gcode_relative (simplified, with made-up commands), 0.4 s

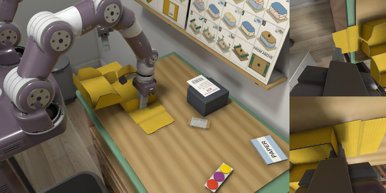R 429 -116 26, -17 0 -99, 0 -100 0, 7. L 451 233 106, -5 -15 -99, -38 -91 16, 0. Base. Camera 44 -857 814, 35 66 -67, 85 -52 -6

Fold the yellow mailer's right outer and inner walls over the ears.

T1 G91 G1 X0.0 Y0.0 Z0.0 A0.0 B0.0 C0.0 S0.4
T2 G91 G1 X3.9 Y23.6 Z-43.9 A-1.6 B0.9 C14.8 S0.0
